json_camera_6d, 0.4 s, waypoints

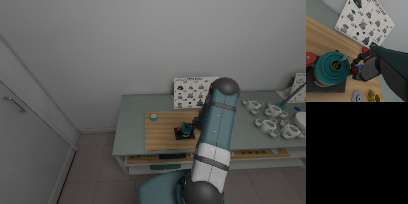R 321 195 1010, 0 69 73, 37 -67 64, 4, tips 4 32 125, 27 57 126, 7 44 70. Camera 1739, 0 -68 -73
{"arm": {"position": [0.321, 0.195, 1.010], "rotation": [-0.930, -0.268, 0.251, 0.367, -0.674, 0.641], "gripper": 0.004, "thumb": [0.004, 0.032, 0.125], "index": [0.027, 0.057, 0.126], "middle": [0.007, 0.044, 0.070]}}

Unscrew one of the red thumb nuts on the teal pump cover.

{"arm": {"position": [0.322, 0.194, 1.012], "rotation": [-0.931, -0.267, 0.250, 0.366, -0.675, 0.641], "gripper": 0.007, "thumb": [0.001, 0.030, 0.124], "index": [0.031, 0.062, 0.126], "middle": [0.007, 0.044, 0.070]}}
